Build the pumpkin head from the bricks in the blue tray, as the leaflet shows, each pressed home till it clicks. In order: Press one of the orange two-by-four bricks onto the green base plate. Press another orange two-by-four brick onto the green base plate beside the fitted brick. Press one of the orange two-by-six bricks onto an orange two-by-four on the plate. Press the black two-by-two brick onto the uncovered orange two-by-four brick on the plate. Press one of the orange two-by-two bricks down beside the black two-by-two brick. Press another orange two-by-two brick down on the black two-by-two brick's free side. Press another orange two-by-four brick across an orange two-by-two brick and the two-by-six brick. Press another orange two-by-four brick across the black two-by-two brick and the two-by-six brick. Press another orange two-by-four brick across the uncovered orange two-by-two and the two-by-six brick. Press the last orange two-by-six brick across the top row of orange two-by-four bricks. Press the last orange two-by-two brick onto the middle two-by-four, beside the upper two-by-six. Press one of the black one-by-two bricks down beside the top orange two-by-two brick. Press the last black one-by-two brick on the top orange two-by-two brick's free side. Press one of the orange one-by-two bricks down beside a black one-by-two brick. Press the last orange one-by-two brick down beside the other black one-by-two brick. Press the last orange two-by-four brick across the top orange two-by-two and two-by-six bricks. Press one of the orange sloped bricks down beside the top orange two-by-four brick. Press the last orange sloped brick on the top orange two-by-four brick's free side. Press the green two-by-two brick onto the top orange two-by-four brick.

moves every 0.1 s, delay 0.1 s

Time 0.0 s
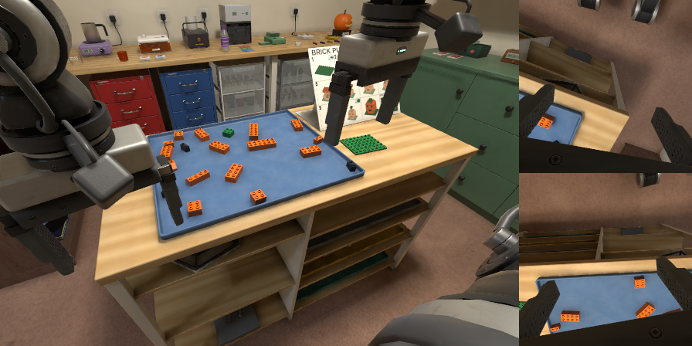C538 R538548330500600500416500445110e601507298 L460564291500600500416500445110e401525252

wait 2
R501501501500502501500
R502502502499506502500
R503504503499510502500
R504506504499514503500
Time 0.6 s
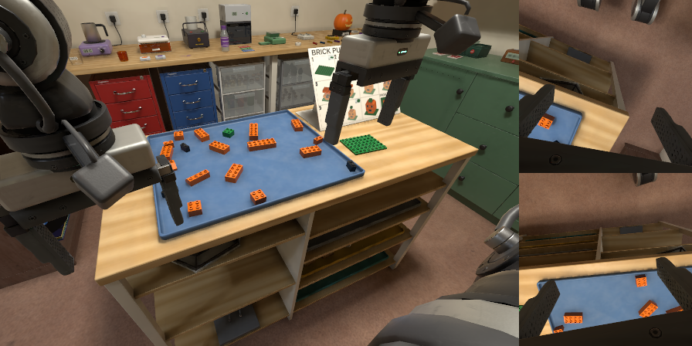C538 R538549331498600499413498450110e602508298 L460564291500600500416500445110e401525252

R504507505498518504500e506513499
R505509506497521505500e506514499
R504511506496524505500e507518500
R502514507494526505500e505521503
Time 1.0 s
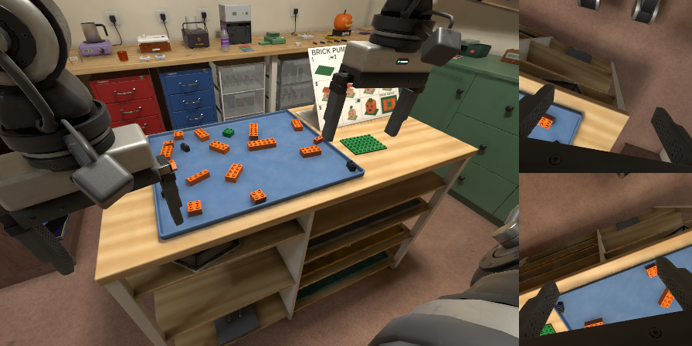C538 R540552333491600497403491477110e604514298 L460564291500600500416500445110e401525252

R499516507493527505500e504524504
R496517507492529505500e502528507
R493519507491530505500e500528508
R489521506490530504500e497526511
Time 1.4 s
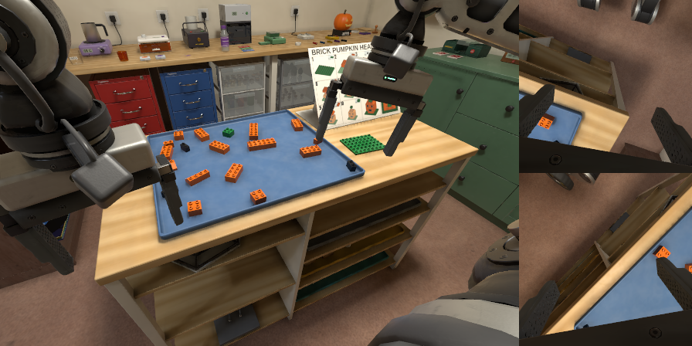C538 R540558336482598493403484515110e606525300 L460564291500600500416500445110e401525252

R484520505488530502500
R479520505488529501500e490527517
R475520504488528499500e486524519
R471518503488528498500e481519521
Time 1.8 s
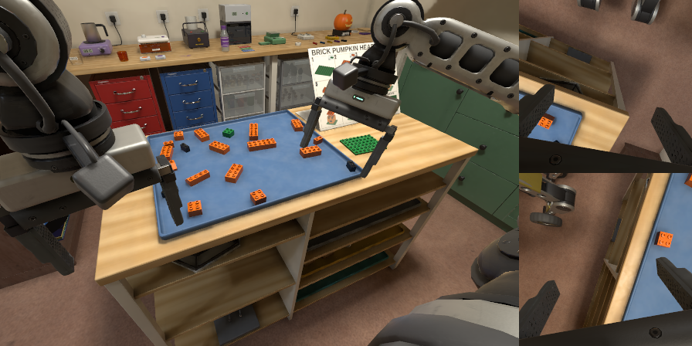C538 R532569338473595485423488563110e603537305 L460564291500600500416500445110e401525252

R468515502488527496500e478515522
R467514500489525494500e476512522
R466511499491524492500e474507522
R466509499493523491500e474501521
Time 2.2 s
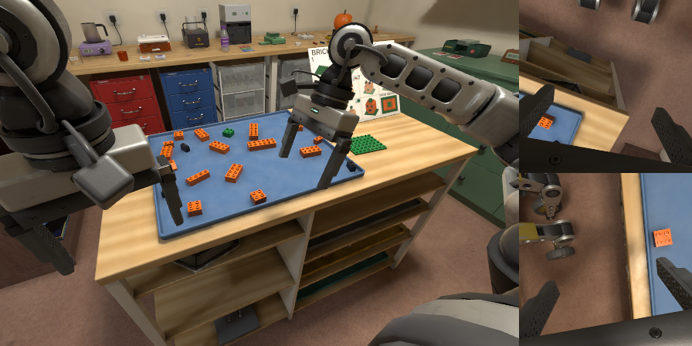C538 R518575339473594479454506588110e594544315 L460564291500600500416500445110e401525252

R468507499495522490500e472499520
R471506499498521490500e472495518
R473504500500521490500e473491516
R476502500501520490500e475488514
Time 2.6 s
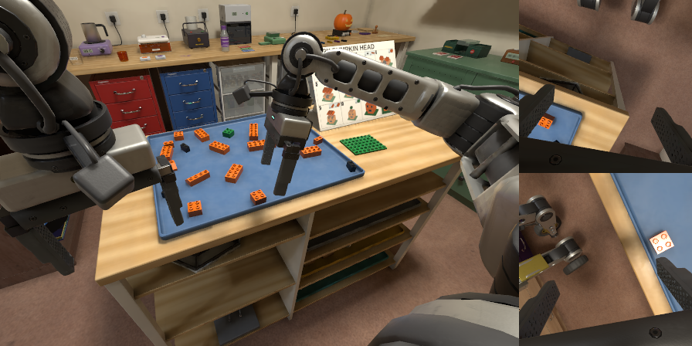C538 R504579339481596481487516598110e581544324 L460564291500600500416500445110e401525252

R479501500502519490500e476487512
R483500502504517491500e478485510
R486499503505515492500e481485508
R488498503505514493500e483486506 Le500501500
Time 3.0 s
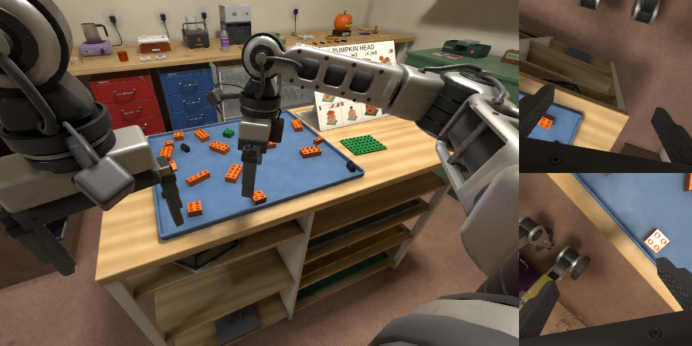C538 R495579339491599489516512598110e570538329 L460564291500600500416500445110e401525252

R491498503505512494500e486486504
R493498503505510496500e488490503
R495498503504508497500e491493502
R497499502503505498500e494494501
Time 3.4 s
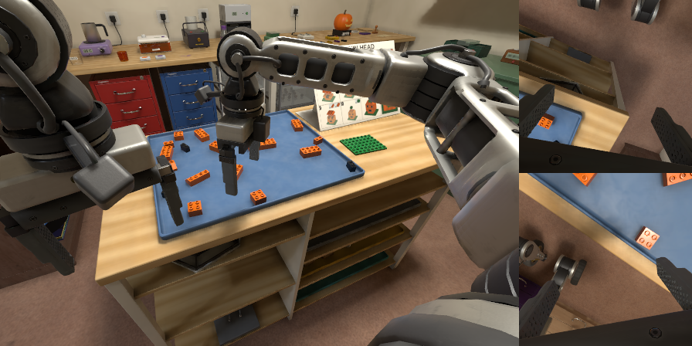C538 R492578340498600497532504595110e564533331 L460564291500600500416500445110e401525252

R499500501502503499500
hold
hold
R500501500500500500466
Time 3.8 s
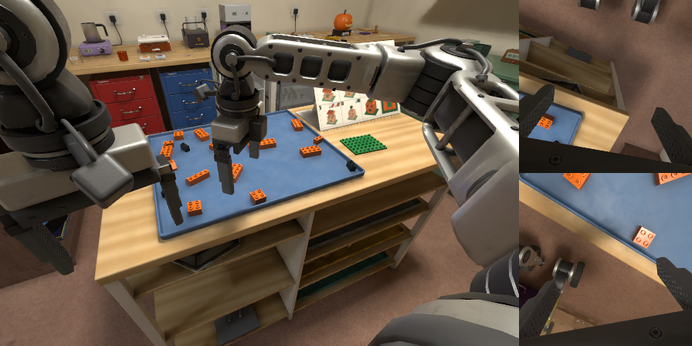C538 R491577341500600500537500593110e562531332 L460564291500600500416500445110e401525252

R500508500
R500517500
R500529500
R500539500
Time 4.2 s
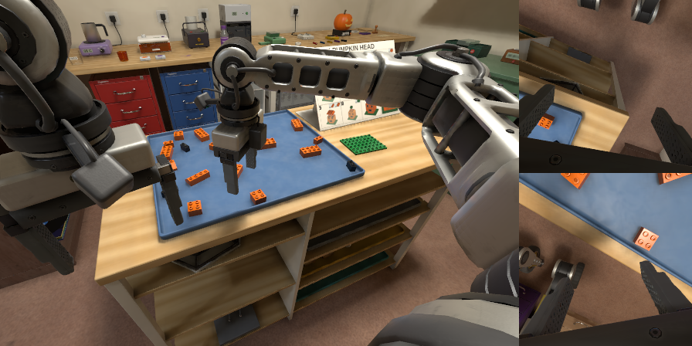C538 R491583341500600500537500593076e562532332 L460564291500600500416500445110e401525252

R500544499
R500542499500499500500
R500533500
R499521500
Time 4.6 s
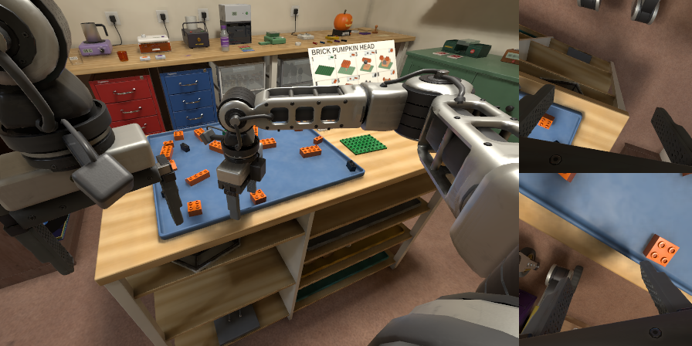C538 R491601341500600500537500593076e562539332 L460564291500600500416500445110e401525252

R499510500
R500503500
hold
hold
B500500497
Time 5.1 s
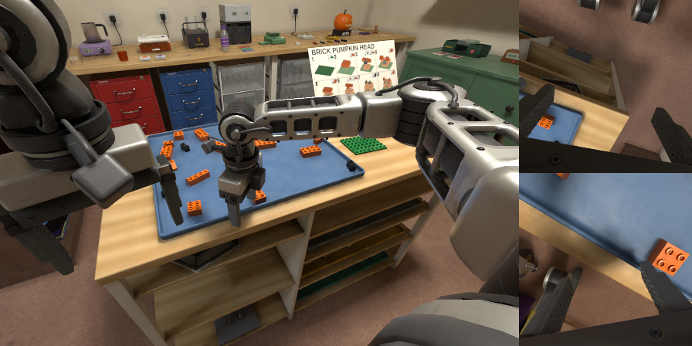C538 R491605341500600500537500593076e562542332 L460564291500600500416500445110e401525252

R500500500 B500500487
B500500473
R501500500 B500500459
L501500500 B500500448
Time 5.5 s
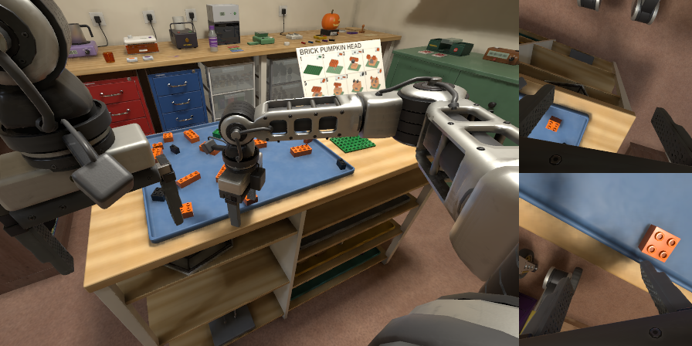C538 R491605341500600500537500593076e560542333 L460564291500600500416500445110e401525251

R501500500 B500500439
R501500500 L501500501 B500500432
B500500428
B500500427
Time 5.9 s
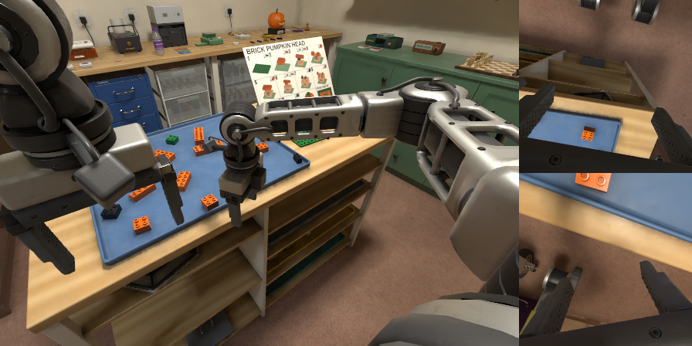C538 R491605341500600500537500593076e559542333 L460564291500600500416500445110e400525250

R500500500 B500500429
B500500433
B500500441
B500500451
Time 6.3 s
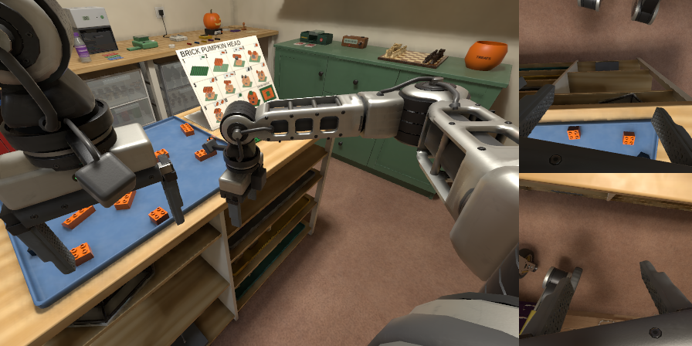C538 R491605341500600500537500593076e560542333 L460564291500600500416500445110e401525250

B500500463
R499500500 L499500499 B500500476
B501500489
R498500500 B507500498
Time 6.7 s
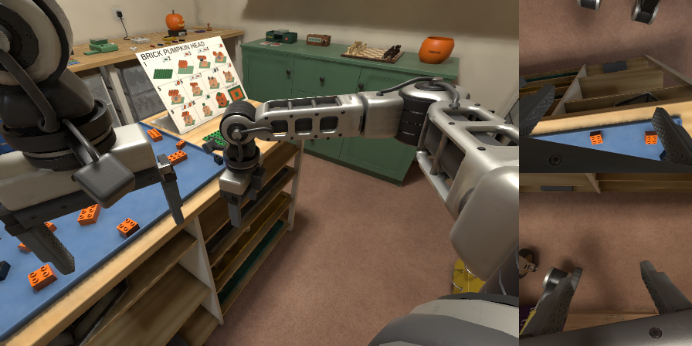C538 R491605341500600500537500593076e562542332 L460564291500600500416500445110e401525252

R499500500 B520500501
B535500500
B547500499
B555500499
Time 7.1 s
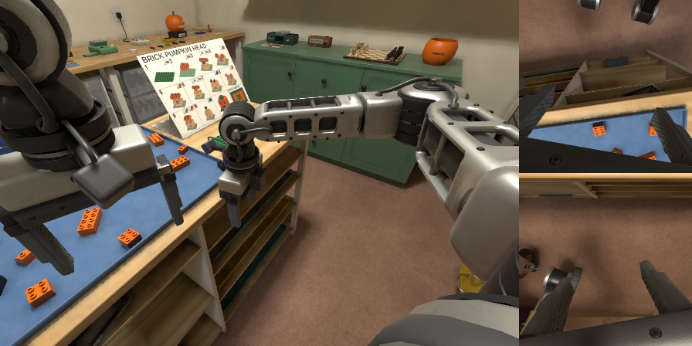C538 R491605341500600500537500593076e563542330 L460564291500600500416500445110e403525250

B558500499
B556500500
B550500500
B539500499
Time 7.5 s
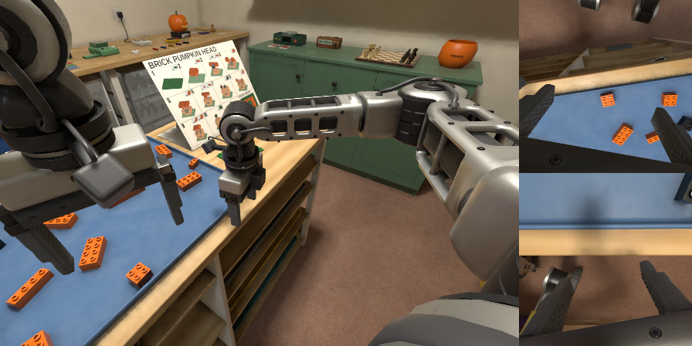C538 R491605341500600500537500593076e564542329 L460564291500600500416500445110e403525250

B526500499
B511500500
B501500506
B498500517
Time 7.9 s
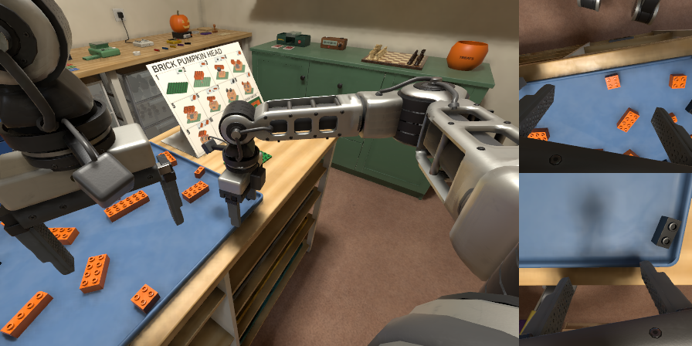C538 R491605341500600500537500593076e562542331 L460564291500600500416500445110e401525252

B499500530
R498500500 L498500500 B500500542
B500500552
R499500500 B501500560
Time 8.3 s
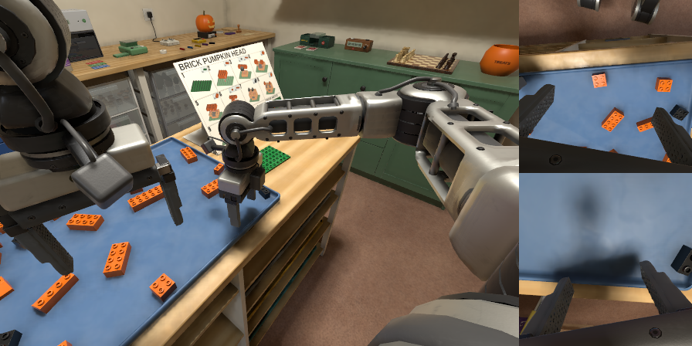C538 R490605340500600500537500593076e564542330 L460564291500600500416500445110e402525254

B501500567
B500500573
B500500575
B500500575
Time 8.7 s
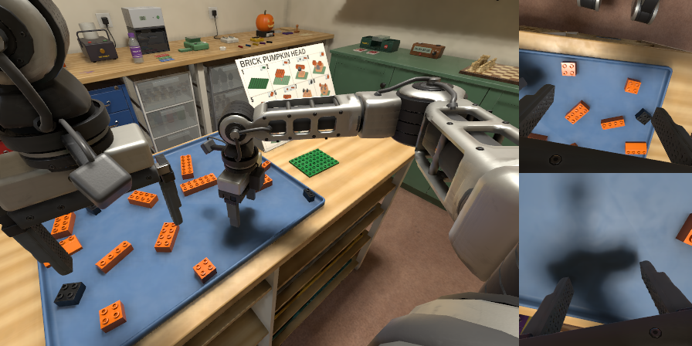C538 R490605341500600500537500593076e565542330 L460564291500600500416500445110e402525255

R500500500 B500500573
B500500568
B500500562
B500500553
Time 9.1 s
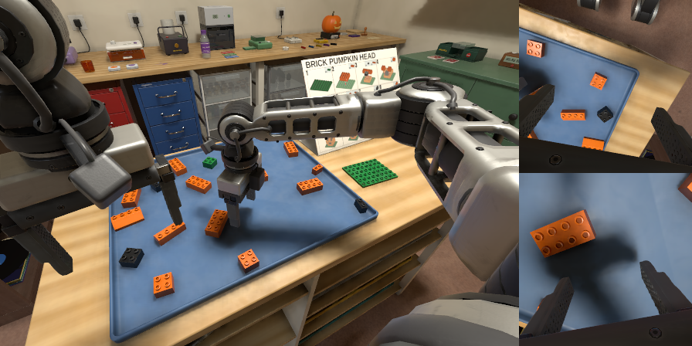C538 R490605341500600500537500593076e564542330 L460564291500600500416500445110e402525255

B500500543
B500500532
R501500500 B500500520
hold
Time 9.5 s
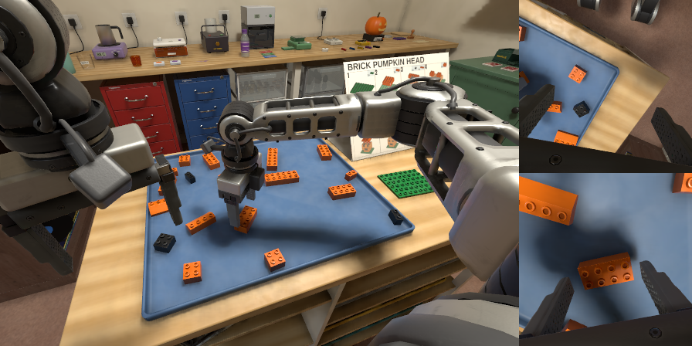C538 R490605341500600500537500593076e562542331 L460564291500600500416500445110e401525253

L501500501
R501500500
hold
hold
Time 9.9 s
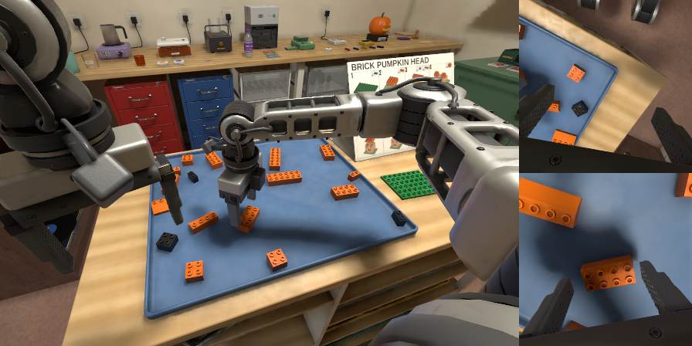C538 R491605341500600500537500593076e562542332 L460564291500600500416500445110e401525252

hold
R503503500
R506506499500501500500
R506510499
R504512499
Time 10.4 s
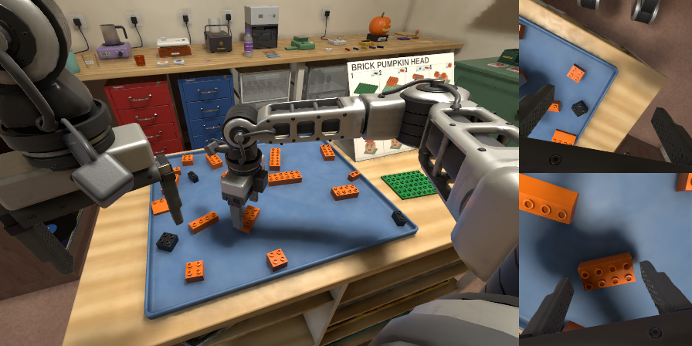C538 R492607340500600500537500593076e563542331 L460564291500600500416500445110e401525252

R502512500
R500510500
R499506500
hold
